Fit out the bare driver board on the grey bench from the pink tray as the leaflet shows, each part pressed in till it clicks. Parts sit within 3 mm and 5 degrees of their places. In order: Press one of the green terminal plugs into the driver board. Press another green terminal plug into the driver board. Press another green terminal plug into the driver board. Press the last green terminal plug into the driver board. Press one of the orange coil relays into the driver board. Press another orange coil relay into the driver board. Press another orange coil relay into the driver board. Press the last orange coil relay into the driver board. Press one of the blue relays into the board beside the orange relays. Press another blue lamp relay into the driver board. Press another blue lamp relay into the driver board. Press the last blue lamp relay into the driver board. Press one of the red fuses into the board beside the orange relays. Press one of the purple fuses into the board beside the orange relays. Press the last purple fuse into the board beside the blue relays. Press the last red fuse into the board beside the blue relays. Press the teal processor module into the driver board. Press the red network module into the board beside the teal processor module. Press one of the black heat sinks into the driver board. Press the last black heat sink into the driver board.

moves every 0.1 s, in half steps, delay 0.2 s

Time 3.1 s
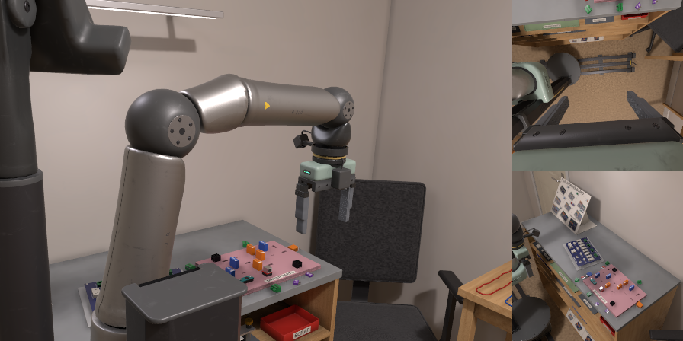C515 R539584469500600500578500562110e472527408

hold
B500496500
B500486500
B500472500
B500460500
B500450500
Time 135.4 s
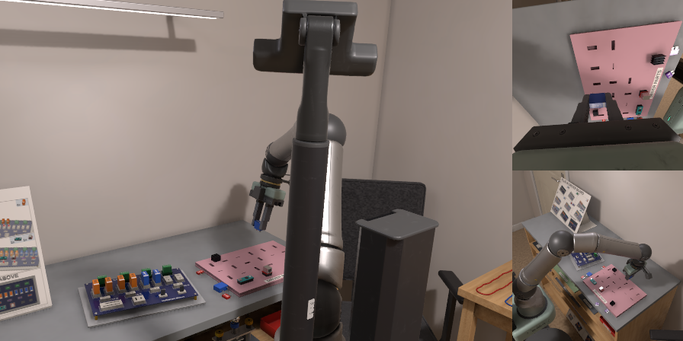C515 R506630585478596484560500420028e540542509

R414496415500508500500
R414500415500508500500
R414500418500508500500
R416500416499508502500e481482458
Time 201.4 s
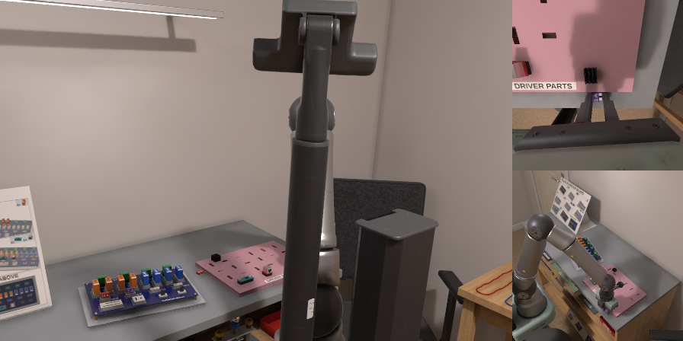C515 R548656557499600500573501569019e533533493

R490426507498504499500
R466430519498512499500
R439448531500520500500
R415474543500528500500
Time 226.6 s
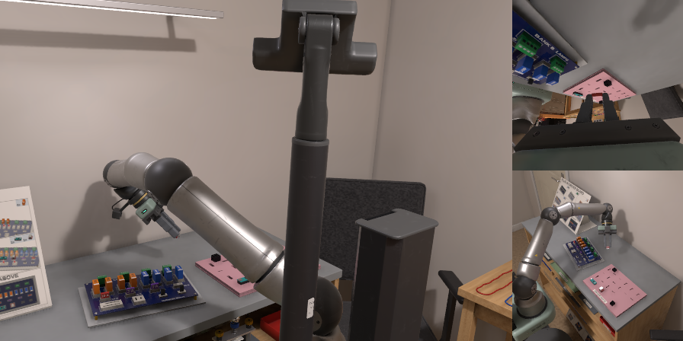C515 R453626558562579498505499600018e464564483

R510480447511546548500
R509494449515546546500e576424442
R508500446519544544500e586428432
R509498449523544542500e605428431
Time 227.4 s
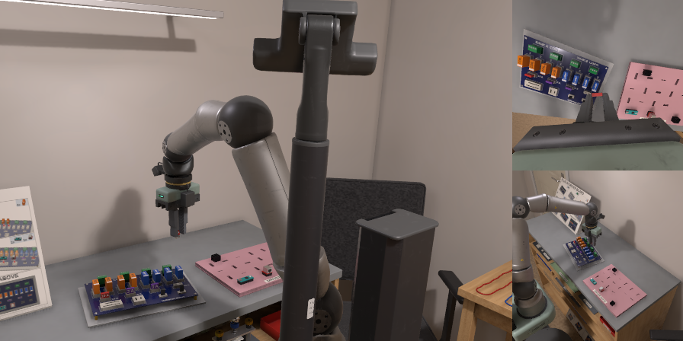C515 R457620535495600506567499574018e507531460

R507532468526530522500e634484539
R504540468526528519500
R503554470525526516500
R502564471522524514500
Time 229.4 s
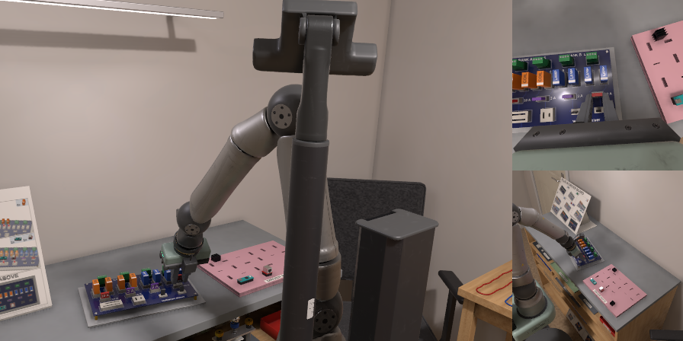C515 R460646523479588543589500545018e520527460

R500508503
R500512503
R500518503e479504502
R498522503e473506499
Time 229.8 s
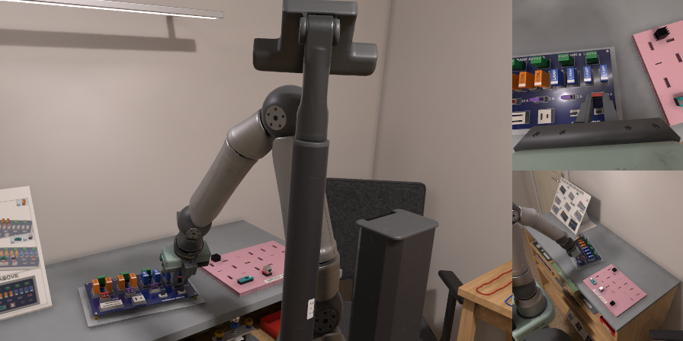C515 R460647523478587543589500545018e518528459

R499524504
R499518504
hold
hold
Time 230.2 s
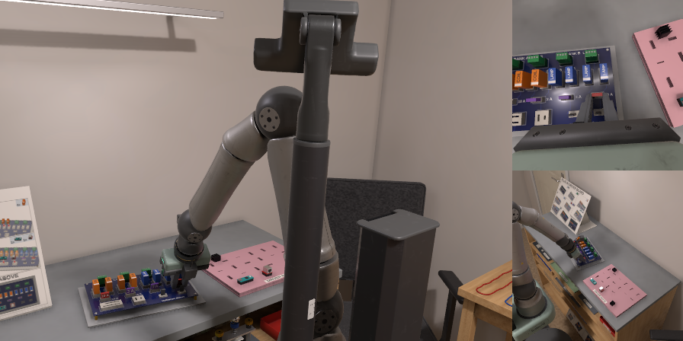C515 R459649523478587544589500545018e515528459

R499510502
R500504500
R501502498
R501500498
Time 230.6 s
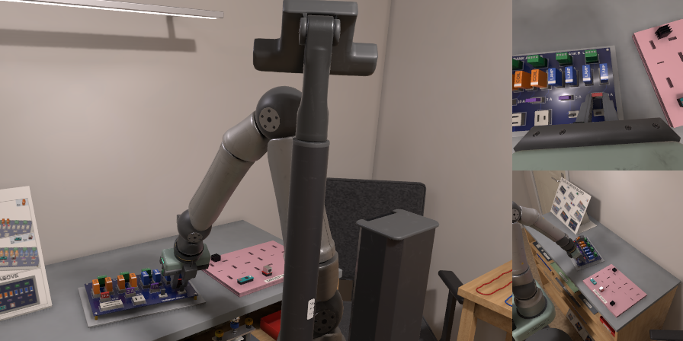C515 R459649523478587544589500545018e516528459

R501498498
hold
hold
R501498498500500500513
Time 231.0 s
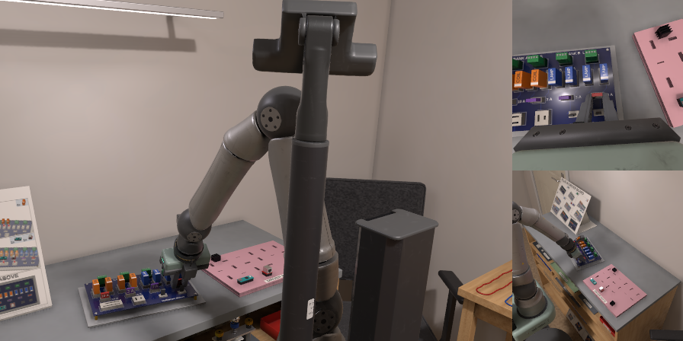C515 R459649523478587543589500545018e516528459

hold
hold
hold
R500492500
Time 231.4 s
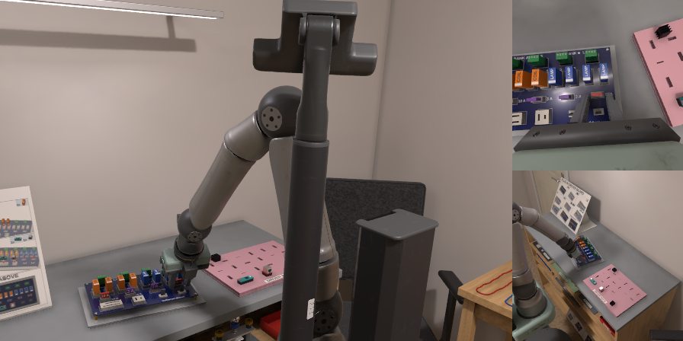C515 R460648523478587543589500545031e517528459

R502476501
R509468504492500497500
R523470510484498491500
R532474514477496488522
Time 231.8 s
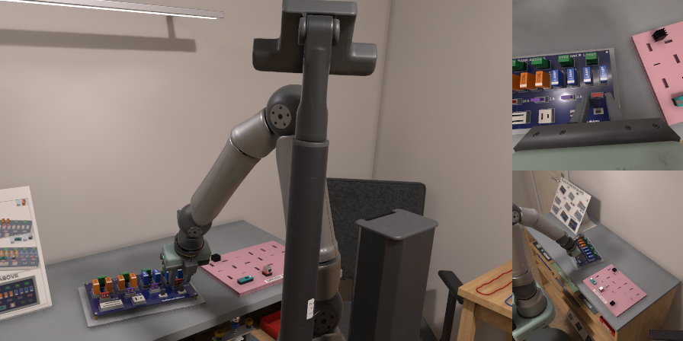C515 R461644523479589541589500545031e523527461

R544484515470494483500
R553496520464492481500
R559500522461490478500
R566500525463488479500
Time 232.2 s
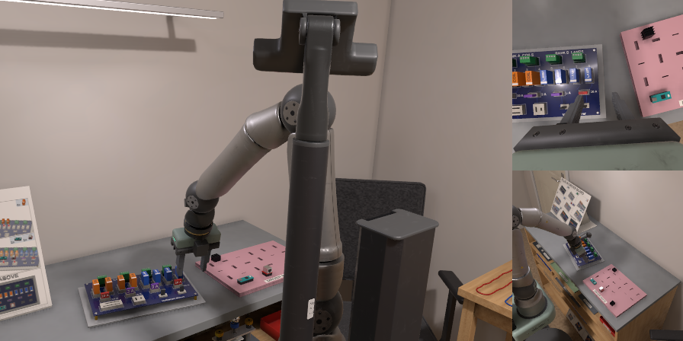C515 R470640527489597520588499548053e525527463

R587500534472486484500
R605502540476486485500
R602506537470486477500e427522543
R581514532465488473500e403536555
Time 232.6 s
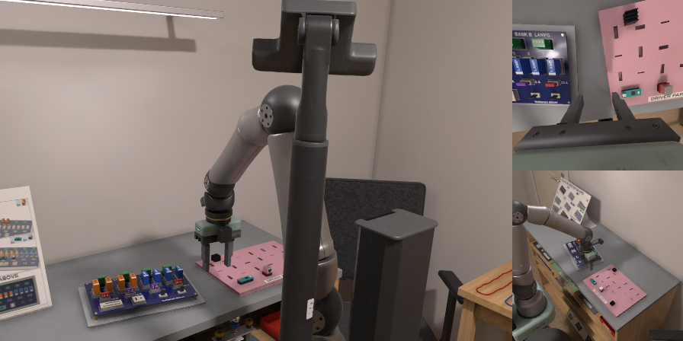C515 R489640534502600496582501557053e517529468

R550524520474492481500
R527528511488496489500
R509522504496498495500
R502512501
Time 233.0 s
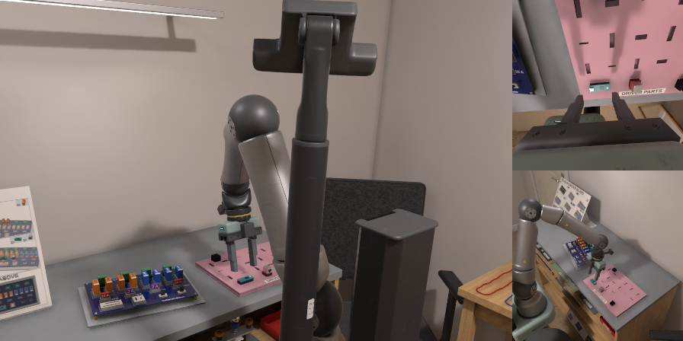C515 R502645539516596478579501562053e501535478

hold
R500502500
hold
hold
hold
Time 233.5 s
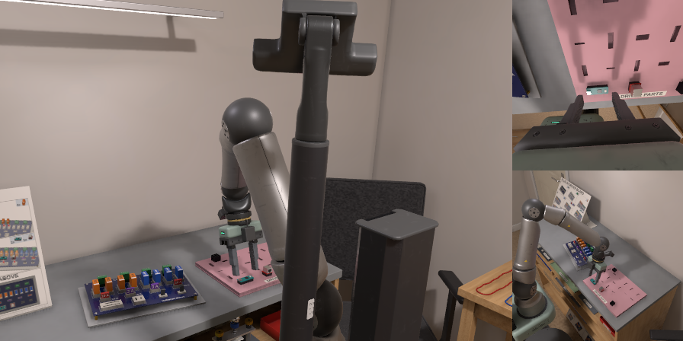C515 R502646539517596478579500562053e500536479

R499510502
R499518502
R499522502
R500520500
R499516502
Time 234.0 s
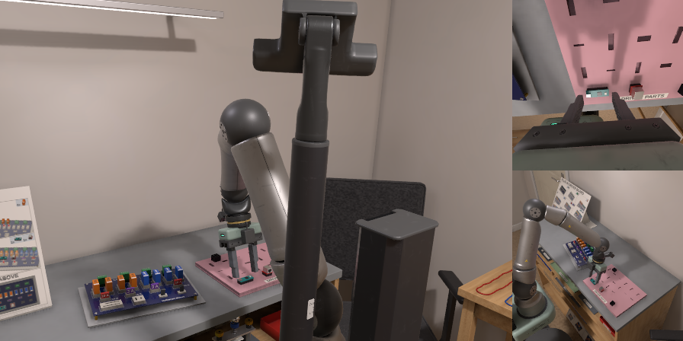C515 R502649539517596478579500562053e498538481

R500510500
R500506500
hold
hold
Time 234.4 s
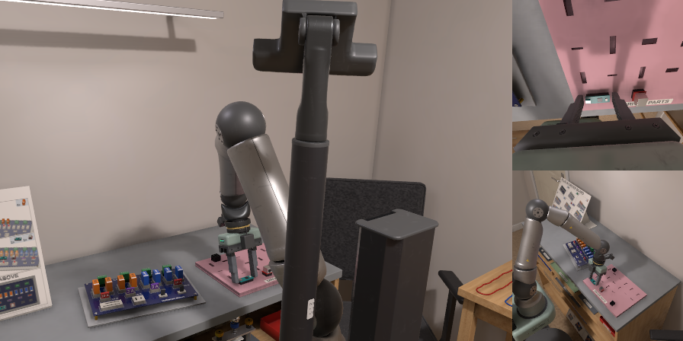C515 R502652539517596478578500562053e496539482

R500500500501500498460
R500500500501500498460
R500500500500498500490
R500500500500498500490
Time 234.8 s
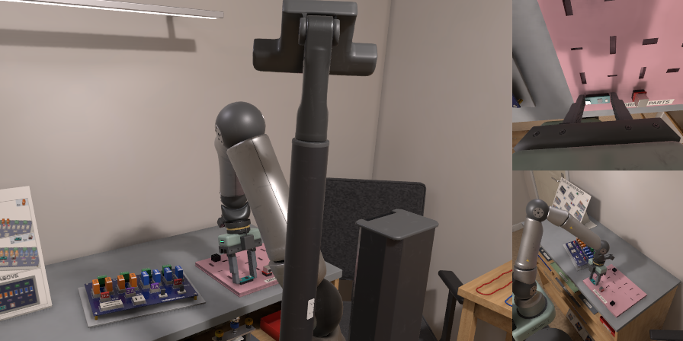C515 R502652539518596478579499562044e496539482

R500500500500500500490
hold
hold
hold
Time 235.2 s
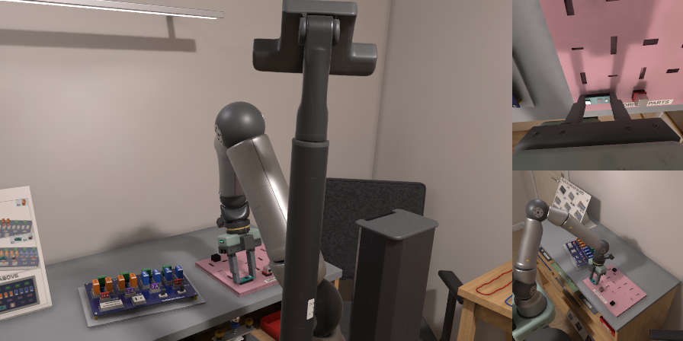C515 R502652539518596478578500562044e496539482

hold
R500484500
R500464500
R497440498
R488426493500502500500
R466420482
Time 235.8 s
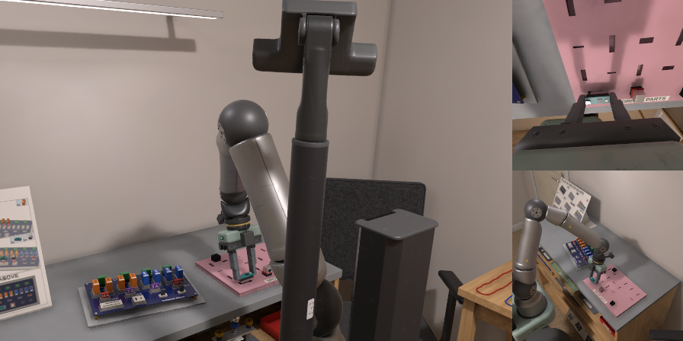C515 R502647539518596479578500562044e501536479

R441424468498504499500
R418444456497506498500e510490467
R403466446496508499500e488498473
R393486442497508500500
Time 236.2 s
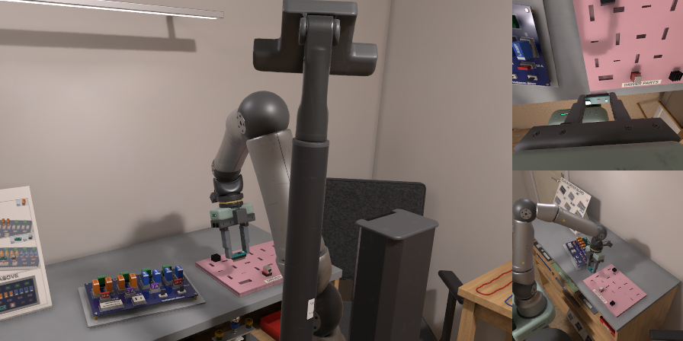C515 R492630534517596478580499560044e508531470

R393498442498508499500
R393500442498510499500
R393500442497510500500
R393500442497508500500e452520481
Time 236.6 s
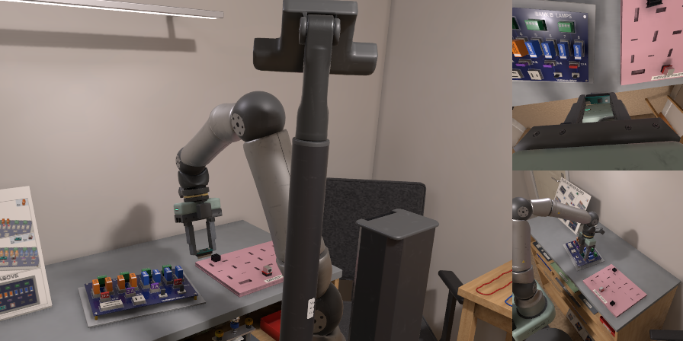C515 R469627522517595476583499555044e502533466

R393502442497508500500e447524480
R393502442497510500500e448526483
R397504444497508500500e448528486
R407518450497506500500e447530487
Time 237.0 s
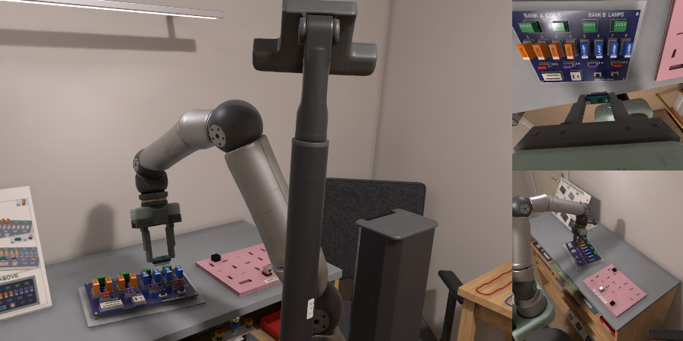C515 R445627508516595473587499549044e490538462

R424538458497506500500
R452560474499506502500
R476574489
R492558497
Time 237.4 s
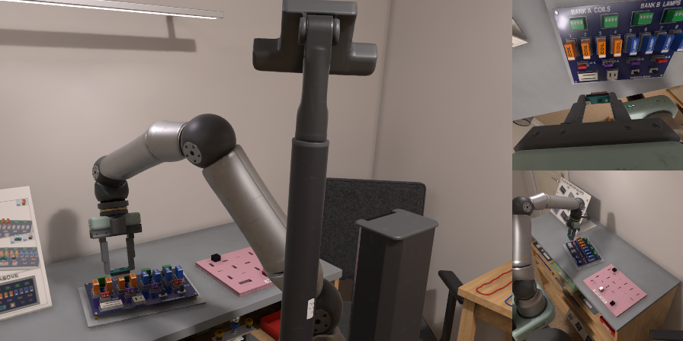C515 R426633498515594470589500545044e479545460

R498534499500500500500
R501514498
R500506500
hold
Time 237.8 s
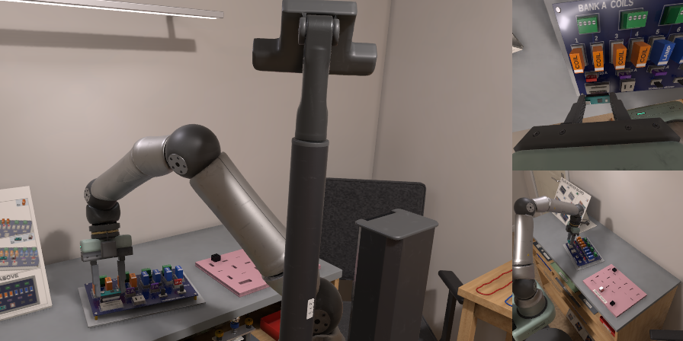C515 R424644497515594470590500544044e475548460

R502502501
hold
hold
hold
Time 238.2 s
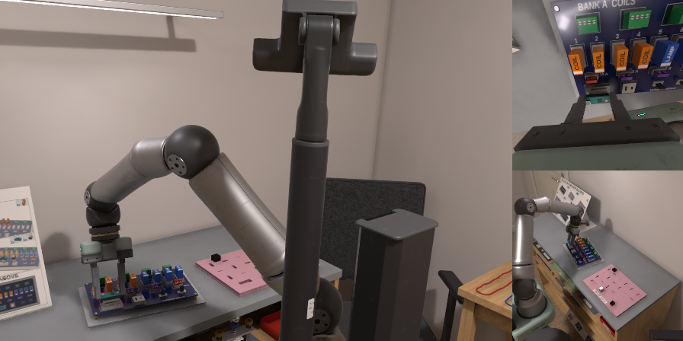C515 R424644497515594470590500544044e475548460

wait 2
R499506502505500504500
R499512502508500506500
R500510500508500503500
R500508500
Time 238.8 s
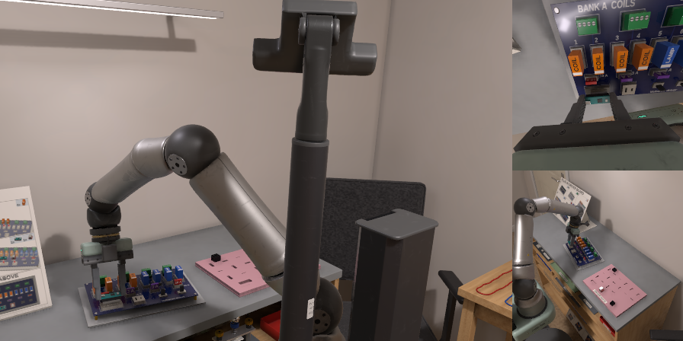C515 R424646497512596473590501544044e476547459

R500512500
R501518498
R501522498
R501526498
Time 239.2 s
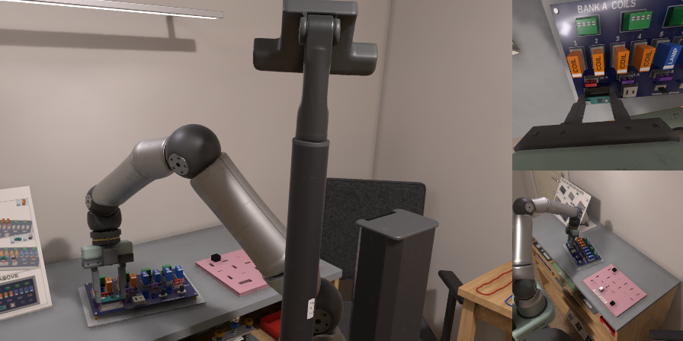C515 R424647497512596475590500544044e476547459

R501522498
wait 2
R501512498500500500500
R500504500
R500500500
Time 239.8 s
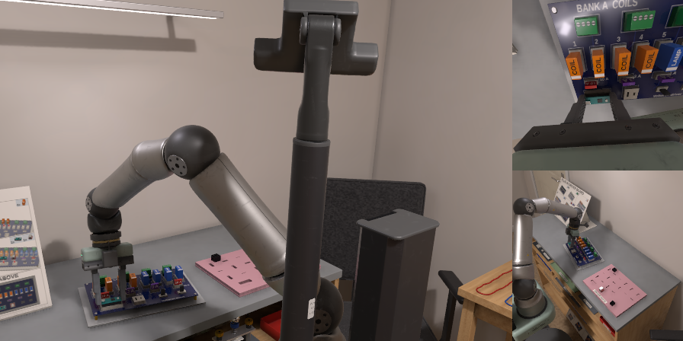C515 R424648497512596475590500544044e475548459

R500498500
hold
R500496500
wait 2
R500496500500500500513
hold
